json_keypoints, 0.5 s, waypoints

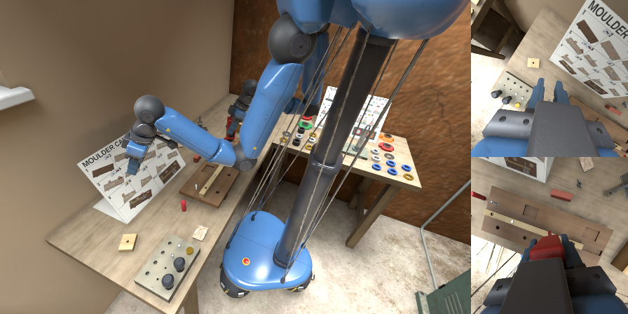R 336 -53 237, 31 19 -93, 51 -86 0, 46. L 451 441 322, 34 15 -93, 40 -92 0, 23. Base. Camera -20 810 814, 26 -73 -63, -92 -40 8
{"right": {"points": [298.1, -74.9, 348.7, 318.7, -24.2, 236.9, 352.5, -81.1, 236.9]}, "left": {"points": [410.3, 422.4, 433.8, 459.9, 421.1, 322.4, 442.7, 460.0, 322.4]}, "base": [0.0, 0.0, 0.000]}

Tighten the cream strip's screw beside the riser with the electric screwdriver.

{"right": {"points": [297.7, -74.7, 340.9, 320.8, -28.8, 228.9, 349.4, -76.8, 229.0]}, "left": {"points": [410.1, 422.1, 434.1, 459.6, 420.8, 322.8, 442.5, 459.7, 322.8]}}
